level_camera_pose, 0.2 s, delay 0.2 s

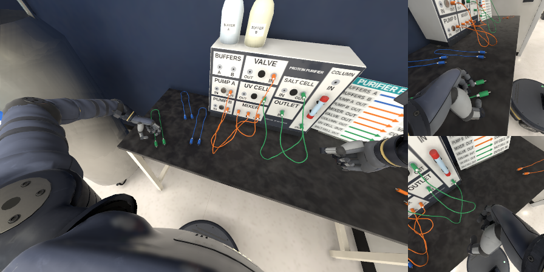R 368 364 224, -56 74 37, 83 52 21, 21, tips 17 22 107, 17 72 107, 6 43 74, -10 40 66, -22 39 59. L -277 577 446, 21 85 -49, -92 0 -39, 21, tips 17 -22 106, 17 -72 107, 6 -44 74, -10 -40 66, -21 -38 59. Base. Head 21 52. Camera 616, 0 78 62, 100 0 0
R592591306444574537583552521021t500500500i500500500m500500500r500500500l500500500 L431644361521585451408500461021t500500500i500500500m500500500r500500500l500500500 B500500500 E500500

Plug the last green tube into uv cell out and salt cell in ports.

L432648362521585452408500461013t500495500i500506500
